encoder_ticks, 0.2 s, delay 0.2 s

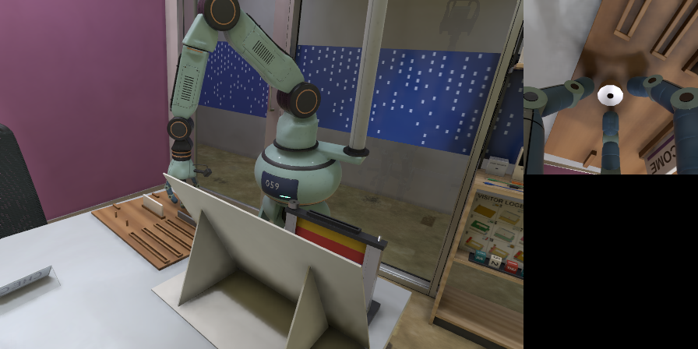R joints 36 40 123 20 12 -42, 292 -238 29, -1 0 -100, 97 -23 -1, 37, tips 0 -27 146, 23 13 146, -23 13 147. Torso joints 282. Base. Camera 994 461 491, -82 -47 -34, -52 85 7
2457,2498,3451,2273,2186,1575,37,0,-27,146,23,13,146,-23,13,147,282,0,0,2048

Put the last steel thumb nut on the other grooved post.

2457,2505,3451,2288,2179,1560,35,0,-25,146,21,12,146,-21,12,147,282,0,0,2048
